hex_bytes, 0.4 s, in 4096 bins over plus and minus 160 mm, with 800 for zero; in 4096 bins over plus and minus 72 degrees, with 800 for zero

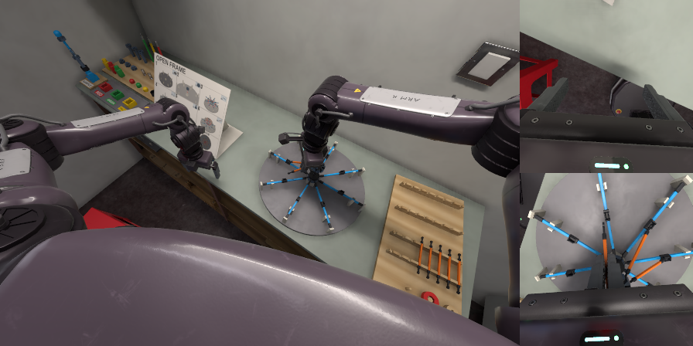R 150 564 351, -2 100 -1, -6 1 100, 4. L -219 652 386, 0 100 0, 96 0 -26, 110. Base. Camera 1480, 0 86 50, 100 0 0

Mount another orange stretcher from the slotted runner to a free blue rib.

86F86F9C68047E177CFFF7FF8087FC800800800000800800800
